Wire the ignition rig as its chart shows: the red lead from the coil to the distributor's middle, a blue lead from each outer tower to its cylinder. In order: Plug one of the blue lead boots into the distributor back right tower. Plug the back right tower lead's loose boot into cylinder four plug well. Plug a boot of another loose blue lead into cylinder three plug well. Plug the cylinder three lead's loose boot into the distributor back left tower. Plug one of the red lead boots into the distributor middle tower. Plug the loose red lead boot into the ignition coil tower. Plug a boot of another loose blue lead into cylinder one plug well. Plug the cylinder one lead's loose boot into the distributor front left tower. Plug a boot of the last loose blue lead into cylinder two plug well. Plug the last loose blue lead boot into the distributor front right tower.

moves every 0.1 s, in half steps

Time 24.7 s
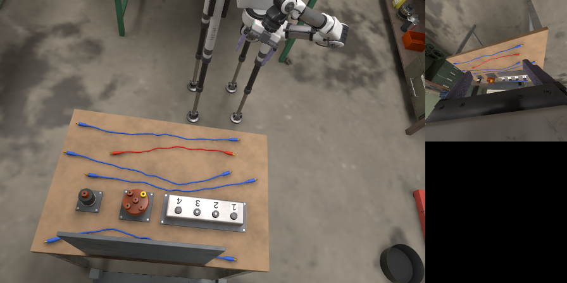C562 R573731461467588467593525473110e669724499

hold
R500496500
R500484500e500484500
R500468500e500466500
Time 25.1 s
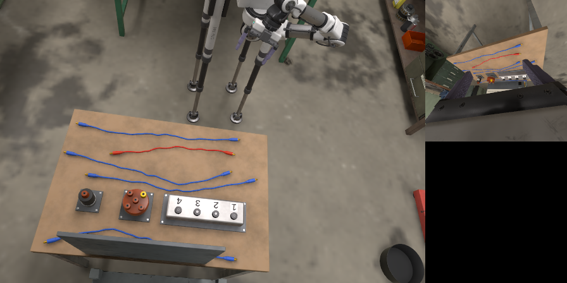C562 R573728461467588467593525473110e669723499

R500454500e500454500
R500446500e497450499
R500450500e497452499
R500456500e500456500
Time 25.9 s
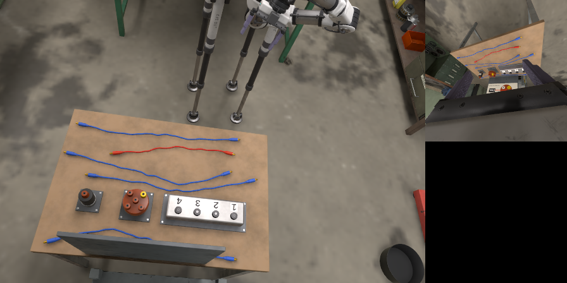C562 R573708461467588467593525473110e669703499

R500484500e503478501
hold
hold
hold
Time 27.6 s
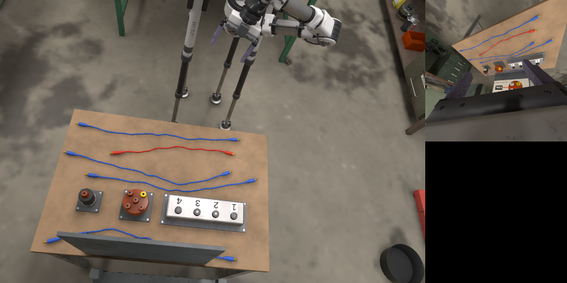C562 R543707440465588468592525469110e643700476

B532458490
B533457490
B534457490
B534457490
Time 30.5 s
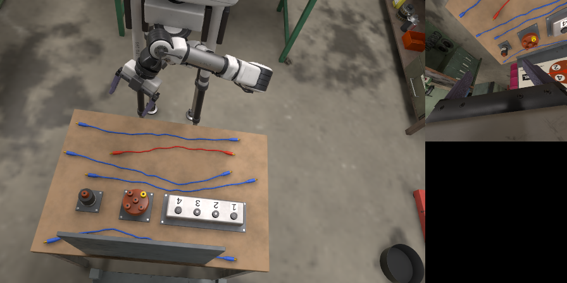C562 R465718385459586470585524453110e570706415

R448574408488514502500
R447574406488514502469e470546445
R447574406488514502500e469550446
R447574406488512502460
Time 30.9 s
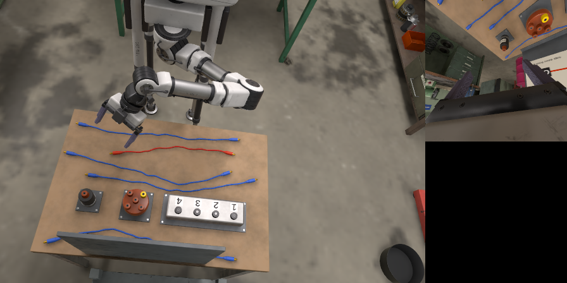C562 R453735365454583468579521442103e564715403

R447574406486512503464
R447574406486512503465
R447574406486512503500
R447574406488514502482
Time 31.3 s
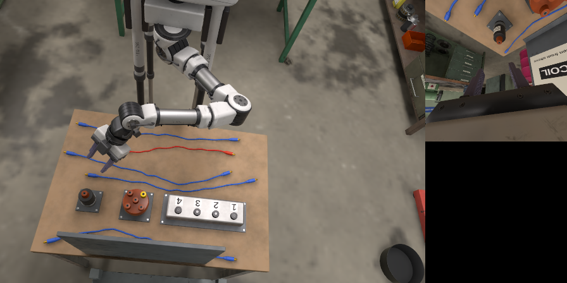C562 R441751345450579465573517434054e555725393

R449574405488514502500
R449574405486512503493
R447574406486512503500
R447574406486512503500
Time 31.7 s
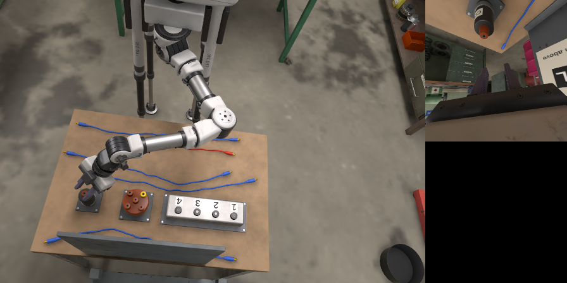C562 R430767325445575464565512425035e544736385

R448574403486512503500
R449576405486510503500
R450578411486510503500
R450582420487510500500
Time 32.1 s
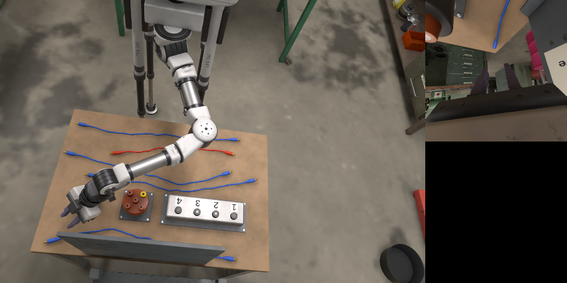C562 R418783305440570462558506419035e529746379

R459578438489508501500
R470570457489506501500
R482552476492504502500
R491532487
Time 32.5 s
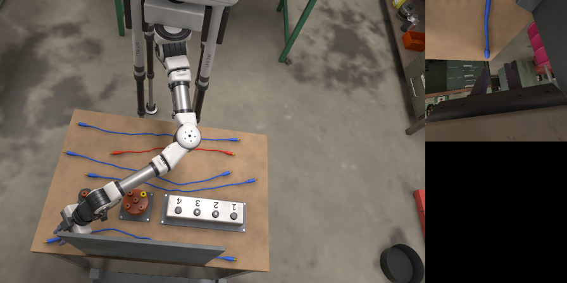C562 R411798296437567461553500416035e517754378

R496516493
hold
hold
hold
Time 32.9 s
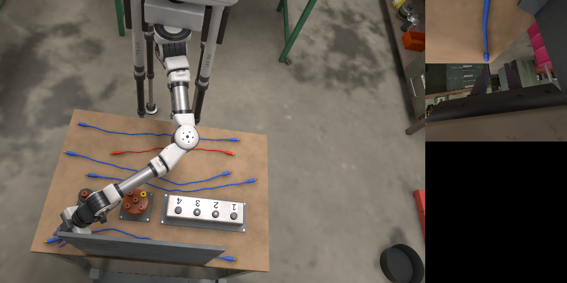C562 R410800295437567460554500416035e516755378

R487500500
R471504502
R459516504
R456532503
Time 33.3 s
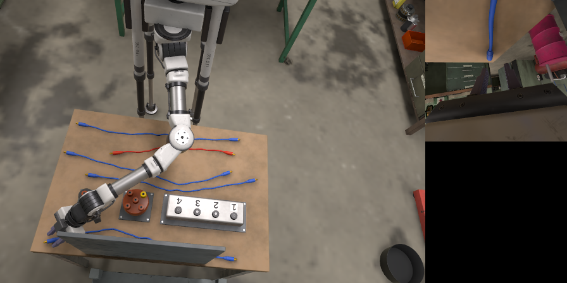C562 R404803295437567460554500416035e511755377

R471540502
R489540501
R500530500
R502520499
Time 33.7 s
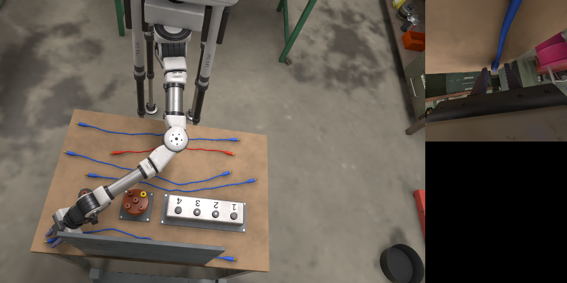C562 R401810296437567460554500416035e507759378

R500510500
hold
hold
R500500500499500498465
hold
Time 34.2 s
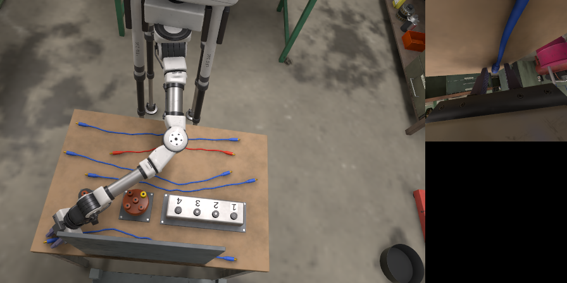C562 R401811296437567460554500416035e507759378

R500500500500500500500
hold
hold
R500500500
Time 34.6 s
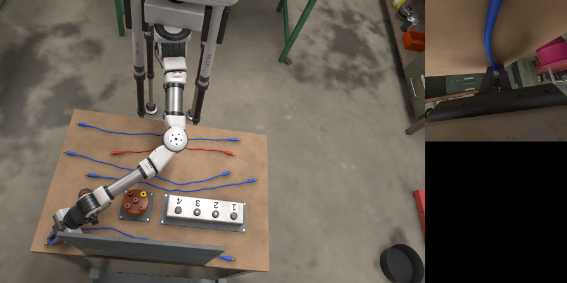C562 R401811296437567460554500416013e507759378

hold
hold
R501488502499500498500
R504470503495504496500
R510444506482512487500
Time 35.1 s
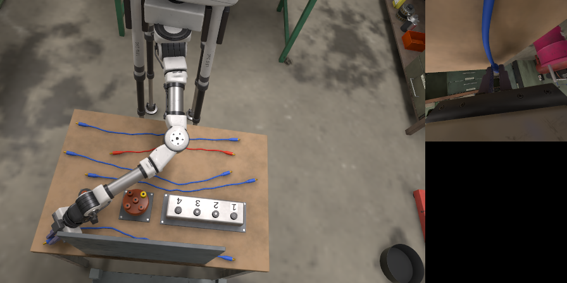C562 R402808296438567460553498415013e508757377

R516424512470522478500
R520408521462530468500
R525402525459534463500
R531404531457536459500
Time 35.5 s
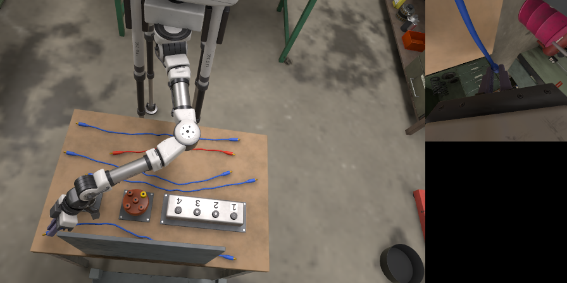C562 R407787301445568452526460412014e516743376

R536406537458538457500
R542412543459538454500
R547416549464538454500
R552420554465538453500
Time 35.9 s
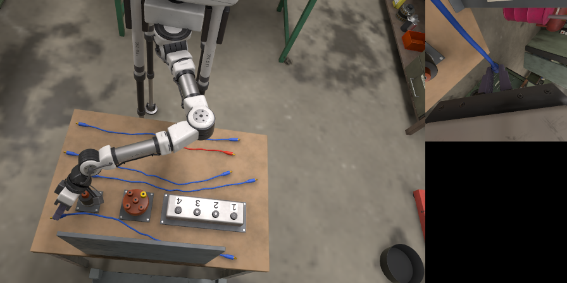C562 R415770309452570446490435425014e526723378

R556424556467538452500
R561432558468538449500
R567440557470538448500e548428542
R580456555474540448500e561460545
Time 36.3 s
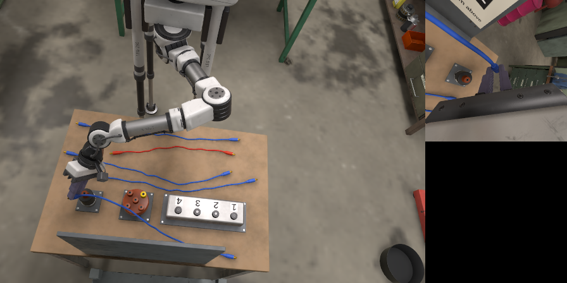C562 R430754323464571440441432456014e536704386

R592476548476540447500e569488544
R598506533476540447500e568492545
R598534517478540446500e563508541
R593556504482540446500e552518533
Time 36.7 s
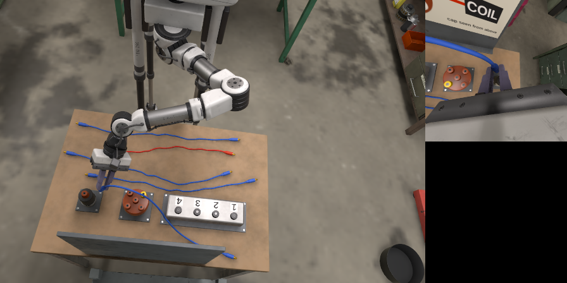C562 R451757329474572436410458489014e551703395

R587570496485540447500e539510529
R573570492487536450500
R558566489489532454500
R532560487493524465500
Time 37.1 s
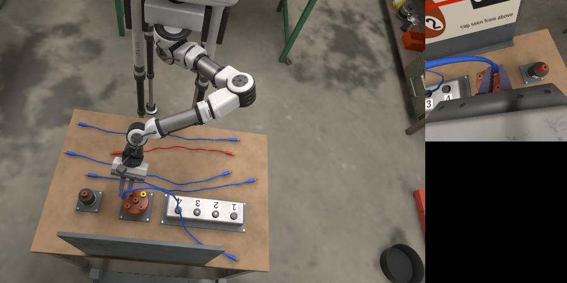C562 R466772327483574435402492517014e557703400

R509550488496516480500
R500536491499508489500
R500524496499504494500
R500512500
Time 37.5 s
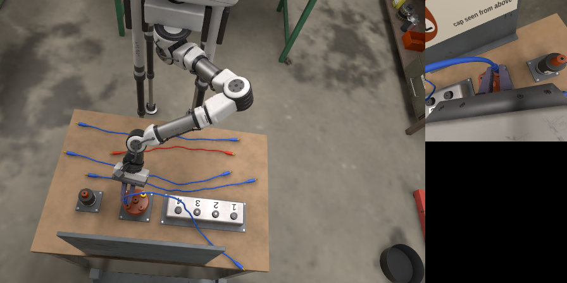C562 R466779325485574435403500523014e554705397

hold
hold
hold
R500508496501500497500
R501516493500500496500
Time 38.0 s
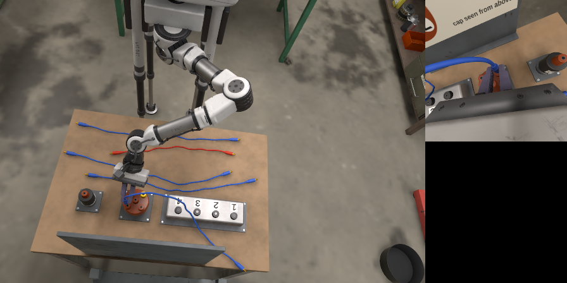C562 R466780325485575435403501523014e554705397

R502520495
R501520497
R500518500
R500514500
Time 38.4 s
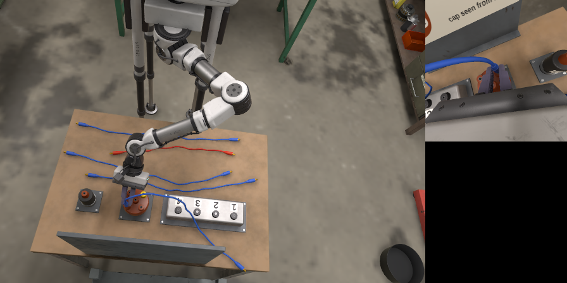C562 R466784324486574435403502523014e553708395

R500514500
R500516500
R500518500
hold
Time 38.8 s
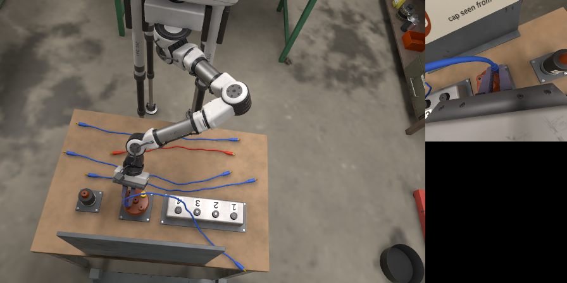C562 R466784324486573433403502523014e554709395

hold
R500508500
R500500500
R501496502
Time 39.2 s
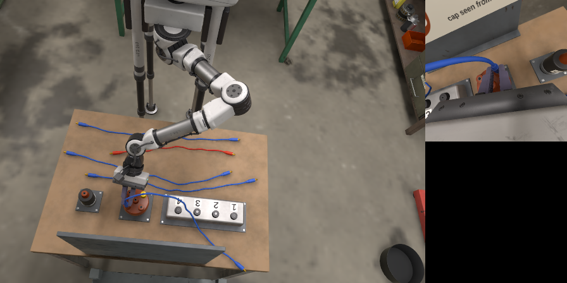C562 R466784324486574435403502523014e554708395

R501494502
hold
R500502500
R500508500
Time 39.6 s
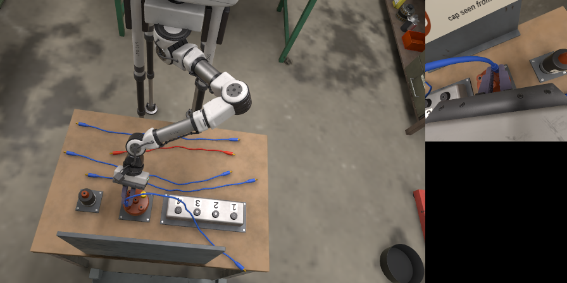C562 R466784325486575435403502523014e554708396

R500510500
R500510500
R500514500
hold
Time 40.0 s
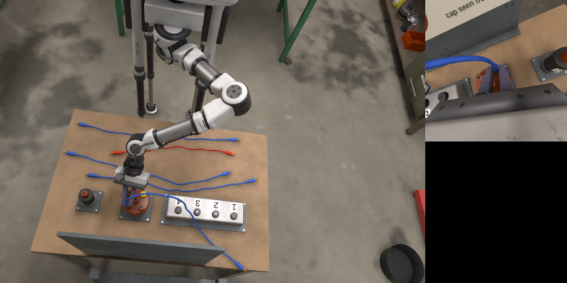C562 R467786325486574435403502523014e554709395

hold
hold
R500514500
R500524500502500499500
R500528500
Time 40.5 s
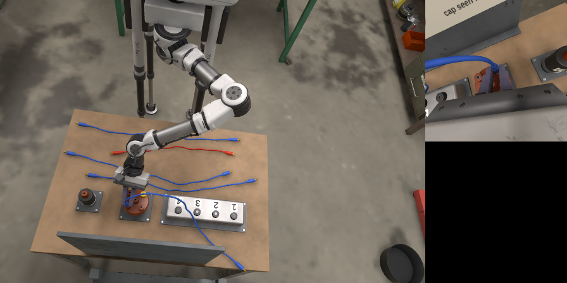C562 R467787325486574434403502523014e553711395

R500524500504500500500
R500528500506500499500
R500532500508500498500
R500534500
hold
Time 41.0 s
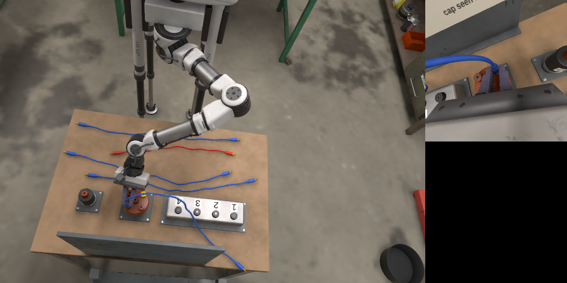C562 R467788325486574434403502522014e554711394

R500536500
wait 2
R500522500506500499500
R500510500
R499502498504500498500
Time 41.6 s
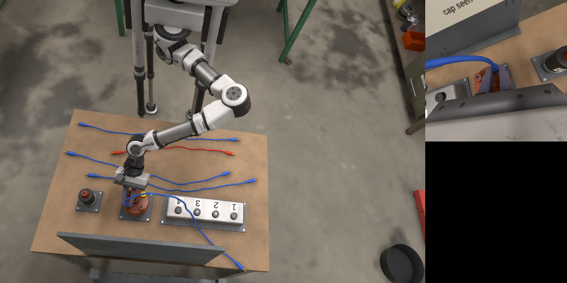C562 R467788325486574434403502523014e554711395

R499496498
R499494498
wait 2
R500500500500500500500
hold
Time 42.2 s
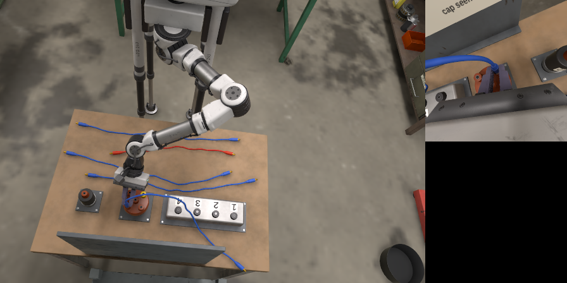C562 R467787325487575435403502522014e553710395

hold
hold
R500500500500500500510
R500500500500500500508
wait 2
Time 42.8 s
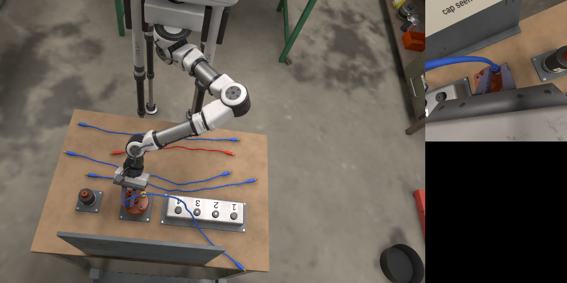C562 R467787325487575435403502522022e553710395

hold
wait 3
R502490508499500503500
R505476518498500505500
R512454535
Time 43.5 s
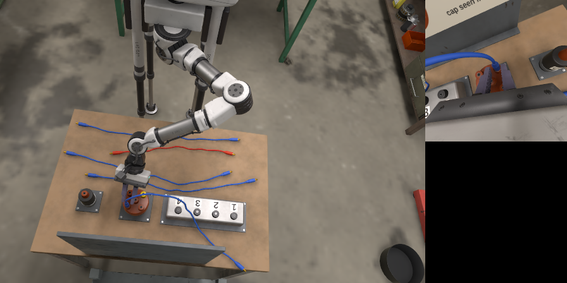C562 R467784327485574435403500522022e555709396

R516436555501498502500e537474544
R524424569506492506500e548482556
R530420572509482513500e550490559
R533428562517464523500e544494551
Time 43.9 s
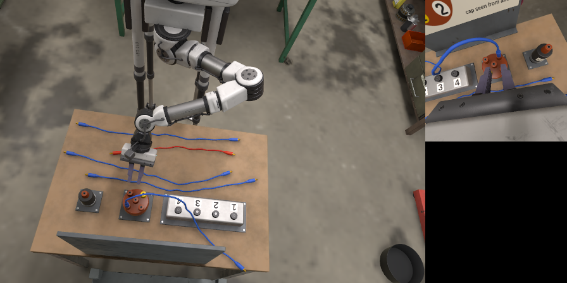C562 R472769340486576436401495516022e564704408

R534444550522450531503
R540456540524442535500
R549462532523440533500
R560476518522440531500
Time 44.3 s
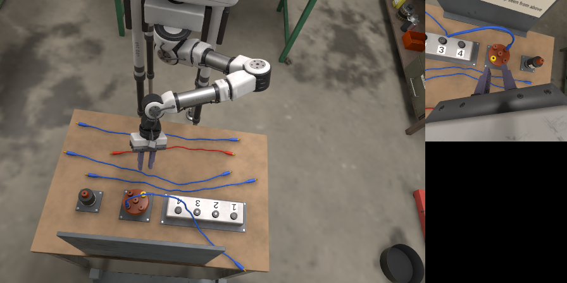C562 R483758350491584446410470468025e571703417

R568492504520438532500
R572504490519436531500
R572508482515436528500
R573512474513436527500
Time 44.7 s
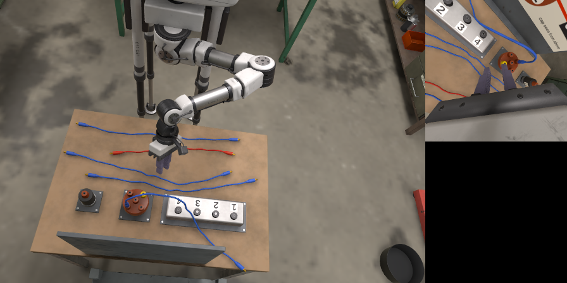C562 R498758347496589454444460428025e576707424

R571516468512436526500
R571518464509434525500
R570518462508434523503
R570520457506434524500
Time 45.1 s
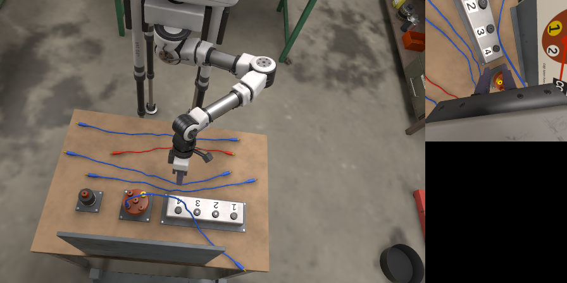C562 R514762339500592460493460409025e579711427

R570522453503434523500
R571522450501432522500
R570524448498432522500
R568524445495432521500
